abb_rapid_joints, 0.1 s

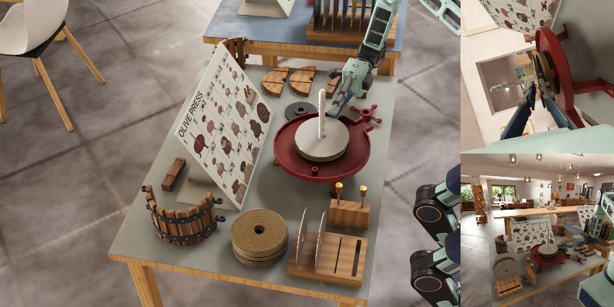R joints 38 64 -4 100 66 93 -77, 460 -40 142, 27 96 -11, -3 -11 -99, 10. Torso joints 316. Base. Camera 307 1280 1274, 25 -68 -69, -96 -26 -9
MoveAbsJ [37.7,63.8,-4.0,99.7,66.3,93.5,-76.6], vmax, fine, tool0;
g_MoveTo 10.5;
Set_torso [315.8];
Set_base [0.0,0.0,0.0];

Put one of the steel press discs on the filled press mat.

MoveAbsJ [38.5,62.3,-5.0,97.3,64.3,95.5,-74.0], vmax, fine, tool0;
g_MoveTo 10.0;
Set_base [0.1,0.0,0.0];
